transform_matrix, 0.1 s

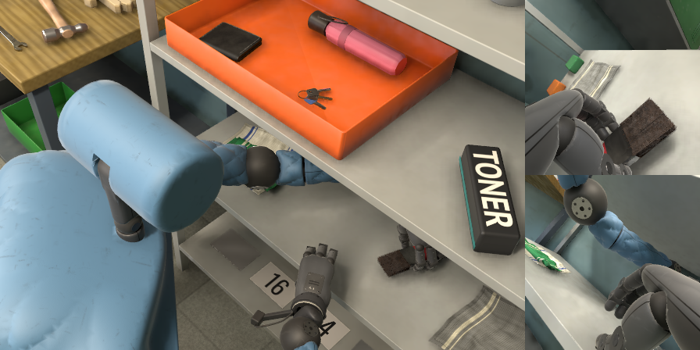R 522 151 64, 28 58 -77, 33 69 64, 31, tips 17 23 123, 26 70 125, 6 70 125, -15 70 121. L 759 177 32, 12 2 -99, -25 97 -1, 43, tips 16 -16 124, 26 -76 125, 6 -76 125, -15 -69 121. Camera 289 -519 1087, 12 68 -73, 99 -16 2
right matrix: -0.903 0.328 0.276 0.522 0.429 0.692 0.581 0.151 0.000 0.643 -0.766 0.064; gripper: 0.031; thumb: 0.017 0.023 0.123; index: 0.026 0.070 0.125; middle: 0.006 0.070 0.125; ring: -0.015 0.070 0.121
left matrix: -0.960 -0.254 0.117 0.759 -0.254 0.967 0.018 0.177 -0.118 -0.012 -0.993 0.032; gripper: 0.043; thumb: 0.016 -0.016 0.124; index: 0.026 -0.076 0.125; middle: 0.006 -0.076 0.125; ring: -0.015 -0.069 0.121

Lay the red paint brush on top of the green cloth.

right matrix: -0.903 0.328 0.276 0.522 0.429 0.692 0.581 0.150 -0.001 0.643 -0.766 0.065; index: 0.026 0.070 0.124; ring: -0.014 0.070 0.122
left matrix: -0.960 -0.254 0.118 0.756 -0.253 0.967 0.019 0.179 -0.119 -0.011 -0.993 0.053; gripper: 0.028; thumb: 0.018 -0.036 0.120; index: 0.025 -0.065 0.123; middle: 0.006 -0.067 0.123
